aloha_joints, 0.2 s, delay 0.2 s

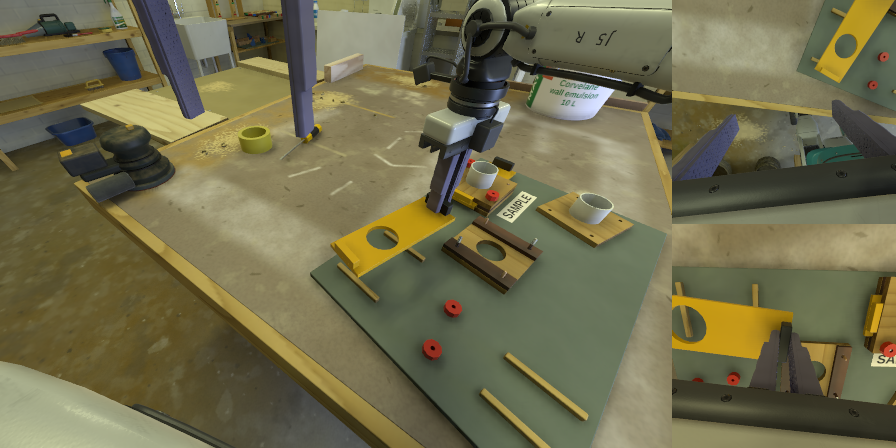R joints 112 1 -113 52 -60 87 -7, 564 -22 995, 1 0 -100, 80 -60 1, 13. L joints 154 37 -122 93 -42 101 -134, 384 215 1189, 0 0 -100, 0 -100 0, 128. Torso joints 326. Base. Camera 147 28 1300, 68 24 -69, 33 -94 0
[2.689, 0.650, -2.133, 1.626, -0.736, 1.759, -2.340, 1.00, 1.948, 0.012, -1.964, 0.903, -1.045, 1.518, -0.126, 0.10, 0.326, 0.000, 0.000, 0.000]

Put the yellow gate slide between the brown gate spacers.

[2.690, 0.650, -2.132, 1.624, -0.736, 1.761, -2.340, 1.00, 2.067, 0.254, -2.064, 1.212, -0.994, 1.443, 0.360, 0.00, 0.326, 0.000, 0.000, 0.000]
